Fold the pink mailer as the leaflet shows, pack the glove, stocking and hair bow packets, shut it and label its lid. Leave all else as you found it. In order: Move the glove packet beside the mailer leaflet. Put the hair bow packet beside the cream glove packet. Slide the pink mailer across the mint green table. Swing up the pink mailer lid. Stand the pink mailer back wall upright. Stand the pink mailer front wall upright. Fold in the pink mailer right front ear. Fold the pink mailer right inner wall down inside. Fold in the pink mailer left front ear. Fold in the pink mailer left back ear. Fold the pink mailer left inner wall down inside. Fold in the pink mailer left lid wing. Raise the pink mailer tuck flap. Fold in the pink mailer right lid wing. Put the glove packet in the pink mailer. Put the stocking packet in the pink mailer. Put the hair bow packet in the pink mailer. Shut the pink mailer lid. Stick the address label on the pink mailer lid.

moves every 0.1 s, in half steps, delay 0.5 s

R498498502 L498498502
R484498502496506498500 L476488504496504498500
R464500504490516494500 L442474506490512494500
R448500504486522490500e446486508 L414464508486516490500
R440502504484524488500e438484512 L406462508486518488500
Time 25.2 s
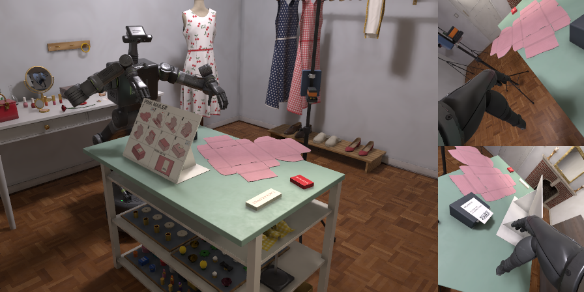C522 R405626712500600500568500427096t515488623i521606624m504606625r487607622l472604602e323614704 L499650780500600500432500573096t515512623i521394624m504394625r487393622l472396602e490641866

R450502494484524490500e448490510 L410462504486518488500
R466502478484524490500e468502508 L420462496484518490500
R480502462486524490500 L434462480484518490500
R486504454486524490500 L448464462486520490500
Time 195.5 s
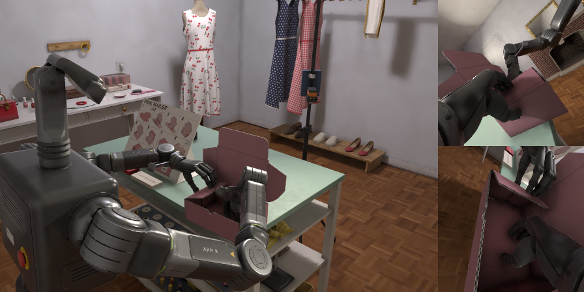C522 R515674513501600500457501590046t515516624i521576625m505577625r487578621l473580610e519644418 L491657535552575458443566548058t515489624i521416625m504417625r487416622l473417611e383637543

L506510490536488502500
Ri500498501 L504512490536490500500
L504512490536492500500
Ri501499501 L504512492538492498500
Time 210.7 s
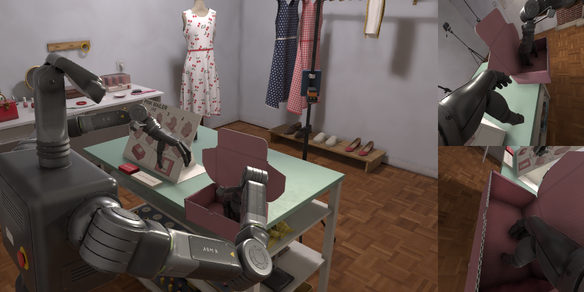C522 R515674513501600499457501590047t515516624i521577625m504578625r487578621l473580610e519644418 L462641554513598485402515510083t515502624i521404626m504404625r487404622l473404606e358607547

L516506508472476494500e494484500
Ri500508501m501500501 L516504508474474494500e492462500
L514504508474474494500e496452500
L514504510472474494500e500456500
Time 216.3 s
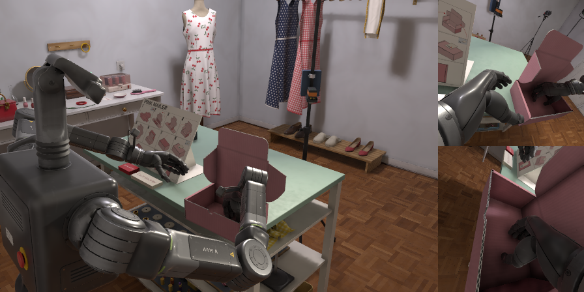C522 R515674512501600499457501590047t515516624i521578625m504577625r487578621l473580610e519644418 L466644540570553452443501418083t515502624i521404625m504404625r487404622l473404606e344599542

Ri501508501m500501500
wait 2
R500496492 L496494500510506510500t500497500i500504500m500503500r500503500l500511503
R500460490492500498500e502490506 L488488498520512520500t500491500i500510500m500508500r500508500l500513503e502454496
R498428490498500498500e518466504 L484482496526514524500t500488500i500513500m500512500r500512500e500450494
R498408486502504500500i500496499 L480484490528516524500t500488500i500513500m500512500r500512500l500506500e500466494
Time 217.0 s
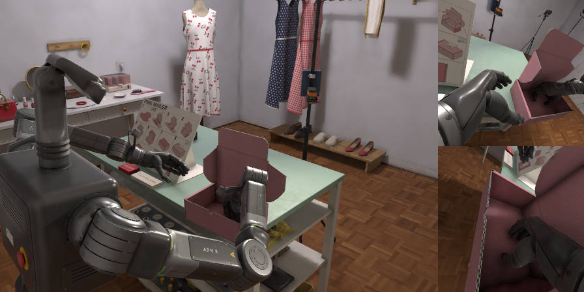C522 R515674512501600499457501590047t515516624i521578625m504578625r487578621l473580610e519644418 L466645539570553452443500418083t515502624i521404625m504404625r487404622l473404606e344599542

R500408480504508500500i499493499 L480484486528516524500t500490500i500506500m500511500r500506500e496472494
R500414476506512502500i499494499 L482486484526516526500t500497500i500504500m500505500r500505500e502482498
R506426466508518504500 L490490482526514526500t500497500m500503500r500504500e510484502
R512430456512522504500 L498490478526514524500t500496500i500503500e522480506
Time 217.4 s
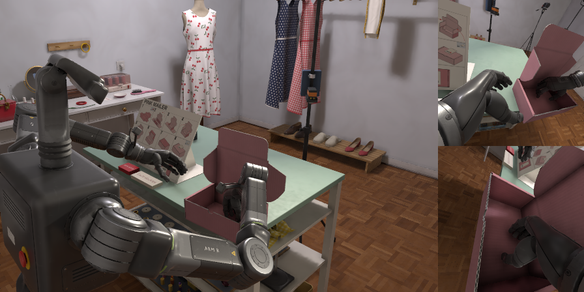C522 R515670512501600497457503590051t515516624i522585626m504578625r487578621l473580610e519643418 L464644540562563453439502421071t515496624i521412625m504409625r487410622l473415609e344594541

R516446442514524502500i500499500 L508496474528508526500t501480497i500511499m500506499e538480514
R520446436516524502500 L518496468528504526500t500496500i500502500m500502500e558472518
R522450432516526502500 L526502462528502526500t500505500i500497500m500499500e578466520
R522454432516526502500 L532504458528502524500e592466518
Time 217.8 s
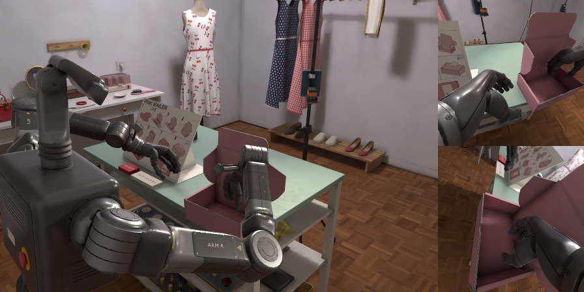C522 R515652508501600500463500593048t515516624i521579625m504578625r487578621l473580610e524637417 L460642538546580461430505429051t515486624i521421625m504421625r488419622l473420609e344589540

R520452434516524502500 L540504452528502524500
R520450434518524502500 L548506446528500524500
R520450434518524502500 L554506442524500520500
R520450434516526502500 L560506440518500514500
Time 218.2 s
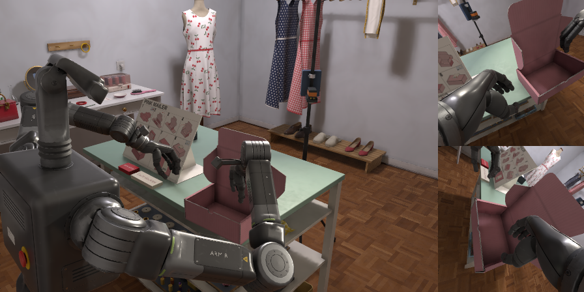C522 R519640497500599511480489597047t515516624i521578625m504578625r487578621l473580610e528636405 L461642534528593476426505433036t515476624i521427625m504424625r488422622l473420609e351584543

R518450434516526502500 L566508436512500510500e632470473
R516454438516524502500 L568510436510500508500e628476465
R510472460510514502500 L546504456e582486472
R504488484 L518502482
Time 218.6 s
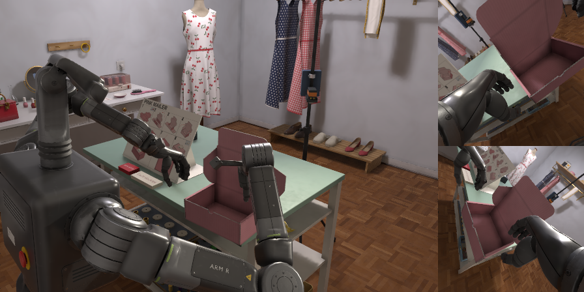C522 R523630484502597523498477597047t515516624i521578625m504578625r487578621l473580610e530636390 L469643525511599494424505435047t515484624i521422625m504422625r488422622l473420609e373575545

hold
hold
hold
hold
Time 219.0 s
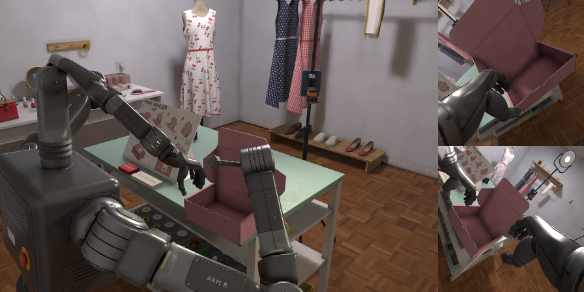C522 R527621472506594534515466593047t515516624i521578625m504578625r487578621l473580610e530635376 L482645512504600503424505435047t515484624i521422625m504422625r488422622l473420609e400568540

hold
L494496498
L494494500
R498498500
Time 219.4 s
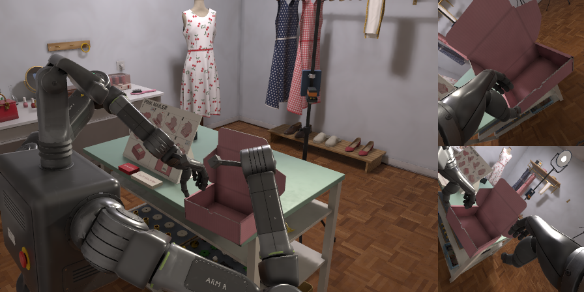C522 R527620471505594534515466593047t515516624i521578625m504578625r487578621l473580610e530635374 L483646512504600503424505435047t515484624i521422625m504422625r488422622l473420609e404568538

hold
hold
R498498500t501501500i500502500
Rt521511500i501515500m500507502r500502501
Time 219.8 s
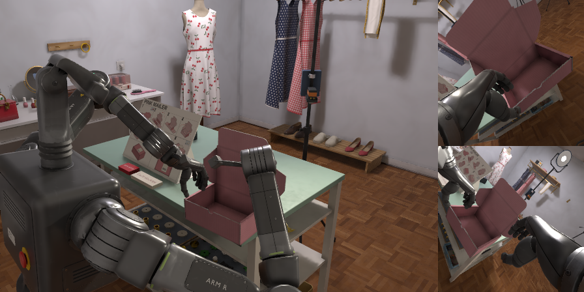C522 R528620471505594534515466593047t515516624i521578625m504578625r487578621l473580610e530635374 L483645511504600503424505435047t515484624i521422625m504422625r488422622l473420609e404568538

Rt545532491i503536493m500523503r499515501l498505499
Rt551553474i505551481m500554492r498536497l493519494
Rt529565459i504544477m500558482r496553484l490529487
R498498500t495560457m500540481r497543481l491528484
Rt483537473i501510491m500517488r498523485l495521484
Rt487515490i501506493m500509491r499510491l497513489
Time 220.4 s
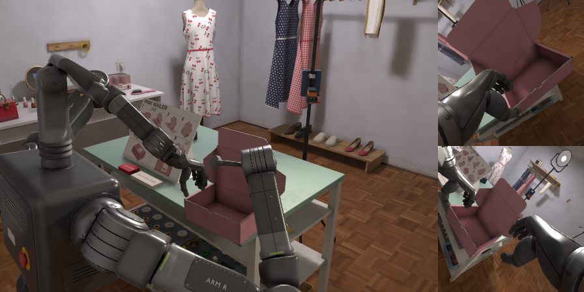C522 R528620471505594534515466593048t521518625i521582626m504580626r487579622l473580610e530635374 L483645512504600503424505435047t515484624i521422625m504422625r488422622l473420609e403568538

Rt493504499m500507492r499508492l498508492
R494494506502502500500 L508500496
R488482528504508498500t498501500i500501499 L544506488500504500500
R480470550506512498500r500500499 L576514486500506500500
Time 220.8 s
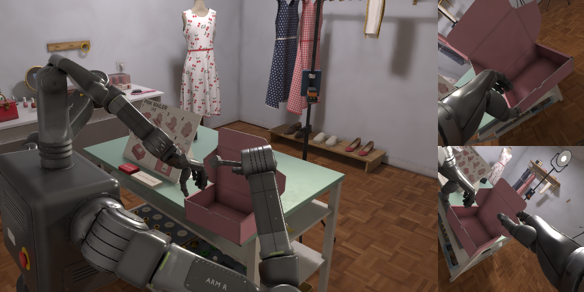C522 R528620471505594534515466593036t571588585i526637604m504643613r484632610l463609598e530635374 L483645512504600503424505435047t515484624i521422625m504422625r488422622l473420609e403568538

R478464562508514498500 L590520498500510502500
R478462562508514498500 L582528512498512502500e554524484
R476462560508516496500 L560540520496516504500
R474462558508516496500t501499500 L538554520494520508500
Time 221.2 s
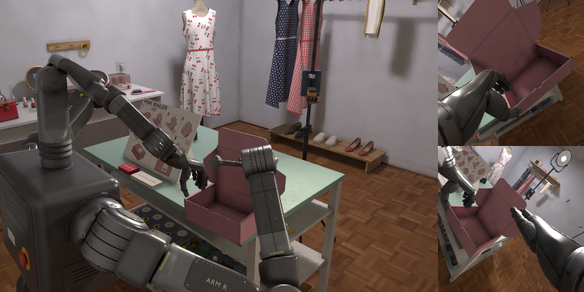C522 R528620472505594534516465593029t556604575i527643597m504652603r482645598l460623585e530635375 L484645511504600503424505435047t515484624i521422625m504422625r488422622l473420609e404568538

R474462560508514496500 L520570516492526514500
R478466560508514496500t500499500 L508578510492526514500
R486474558508512498500t500501500 L500574504494516508500e516544504
R496486556506510498500 L498566502496508504500
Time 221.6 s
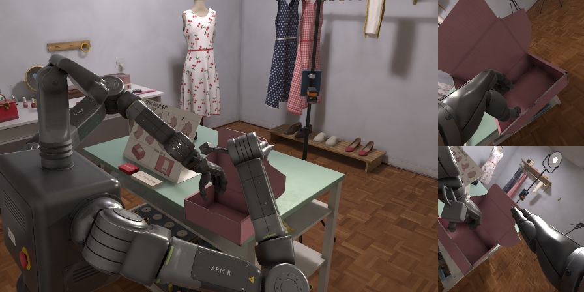C522 R524614483510592538524461589029t555604574i527643597m504653602r482644597l460623585e532633389 L501649511502600503420503440047t515484624i521422625m504422625r488422622l473420609e417572535

R514504552504506498500 L498554500
R526520550 L498544500
R536530550 L498534498
R534530544 L494536498i501498501
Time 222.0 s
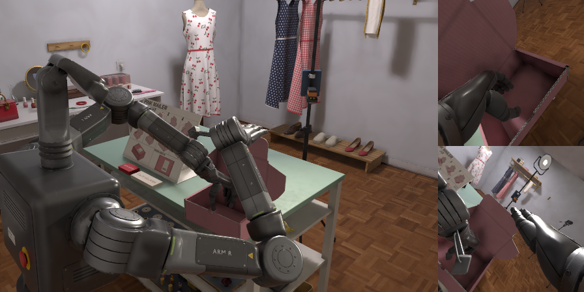C522 R520607496516590541532456584030t556603574i527643597m504653602r482645597l460623585e531628405 L506663514494600498411493454047t515484624i521422625m504422625r488422622l473419609e421582536

R522520526 Li501496502
L492534496m500495502
L490534496i501493502
R502498500 Li501491503m499493503
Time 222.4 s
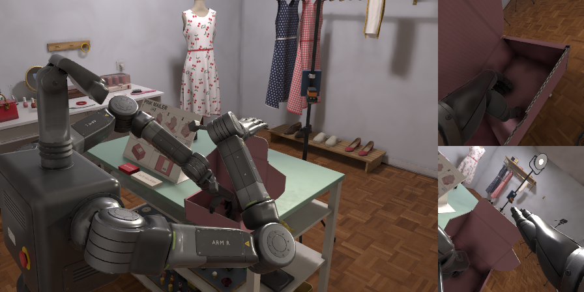C522 R523607507519588543535453581029t556604574i527643597m504653602r482645597l460623585e529628412 L506674514492600497410492458045t515484624i520424624m504424625r488422622l473420609e423588536

Li501490503
L490532496i502489503m499492503
L490528496i502488502m499491502
L492524496i502487502m499491502
